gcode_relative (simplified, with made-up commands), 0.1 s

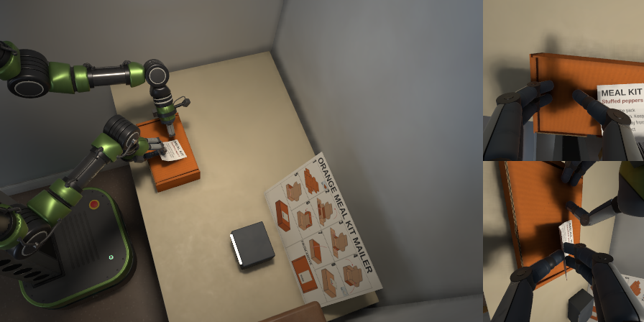R 483 -21 915, 63 7 -77, 77 5 64, 0, tips 0 -6 144, 12 6 146, -12 6 146. L 547 79 871, 1 2 -100, -4 -100 -2, 29, tips 0 22 144, 12 -23 146, -12 -24 146. Base. Camera 406 -577 2106, 24 33 -91, 91 -40 10

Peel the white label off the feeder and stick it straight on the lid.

T1 G91 G1 X0.2 Y2.9 Z0.8 A-0.2 B-2.8 C-1.6 S0.5
T2 G91 G1 X0.0 Y0.0 Z0.0 A0.0 B0.0 C0.0 S32.7
